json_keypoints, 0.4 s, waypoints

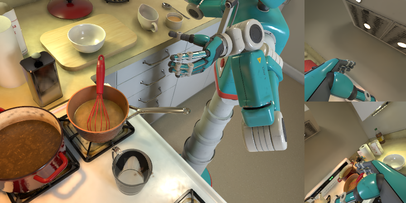R 282 -82 393, 13 99 -5, 97 -14 -18, 63, tips 10 -8 81, 14 69 82, 3 70 83, -8 70 80, -19 69 68. L 293 341 495, 100 3 3, 3 -100 -7, 63, tips 10 7 81, 14 -69 82, 3 -70 83, -8 -70 80, -18 -68 68. Camera 338 685 752, -5 -65 -76, -99 -6 12
{"right": {"points": [266.7, -200.6, 399.3, 241.5, -76.1, 400.3, 322.8, -87.4, 385.5], "thumb": [9.8, -7.6, 81.3], "index": [13.9, 69.4, 82.1], "middle": [2.6, 69.8, 82.7], "ring": [-8.3, 70.0, 80.3], "little": [-18.6, 68.6, 67.6]}, "left": {"points": [172.9, 337.6, 492.1, 294.2, 299.6, 492.3, 291.5, 382.7, 498.3], "thumb": [10.0, 7.3, 81.4], "index": [13.9, -68.9, 82.2], "middle": [2.6, -69.6, 82.7], "ring": [-8.3, -70.0, 80.2], "little": [-18.5, -68.2, 67.8]}}

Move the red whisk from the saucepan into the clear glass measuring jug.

{"right": {"points": [266.5, -200.5, 399.0, 241.3, -76.0, 400.0, 322.6, -87.4, 385.2]}, "left": {"points": [200.9, 338.5, 477.5, 318.5, 298.0, 463.2, 322.4, 368.5, 475.4], "thumb": [10.0, -2.8, 83.2], "index": [13.9, -62.9, 83.2], "middle": [2.7, -64.8, 82.7], "ring": [-8.3, -63.3, 80.3], "little": [-18.6, -64.6, 69.6]}}
